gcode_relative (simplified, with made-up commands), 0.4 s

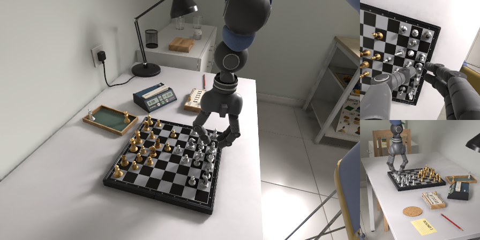R 496 -141 96, 0 0 -100, -95 -30 0, 20, tips 0 -22 176, 15 20 179, -15 20 178. Camera 442 338 532, 26 -74 -62, -93 -36 4

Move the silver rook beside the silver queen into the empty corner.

G91 G1 X-6.0 Y74.0 Z7.2 A0.0 B0.4 C-10.2 S19.9
